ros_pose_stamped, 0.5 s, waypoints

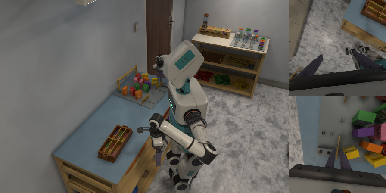R 75 -753 86, 0 0 -100, 76 -65 0, 18. L 330 400 376, 0 0 -100, 0 -100 0, 128. Base. Camera 498 1281 1481, -10 -79 -61, -99 15 -2
right_pose: {position: {x: 0.0751, y: -0.7528, z: 0.0860}, orientation: {x: -0.910, y: -0.416, z: -0.002, w: 0.002}}
right_gripper: {position: 0.0179}
left_pose: {position: {x: 0.3300, y: 0.3996, z: 0.3761}, orientation: {x: 1.000, y: 0.000, z: 0.000, w: 0.001}}
left_gripper: {position: 0.1280}
base: {forward: 0.0000, left: 0.0000, turn_left: 0.000}

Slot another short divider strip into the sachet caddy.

right_pose: {position: {x: 0.0752, y: -0.7527, z: 0.0738}, orientation: {x: -0.910, y: -0.415, z: 0.000, w: 0.001}}
left_pose: {position: {x: 0.3301, y: 0.3997, z: 0.3762}, orientation: {x: 1.000, y: 0.000, z: 0.000, w: 0.000}}
